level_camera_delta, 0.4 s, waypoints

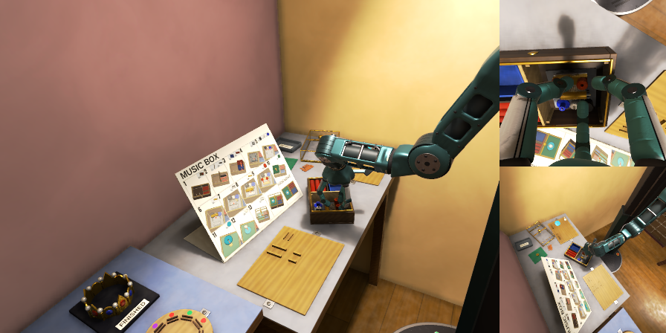R 220 683 938, -1 100 1, -62 0 -79, 34, tips 0 -23 153, 20 12 153, -25 14 152. Base. Camera 734, -5 48 87, 99 10 0

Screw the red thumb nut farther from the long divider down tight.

R503498500500500500499t500501500i499499500m500500501 B500500500
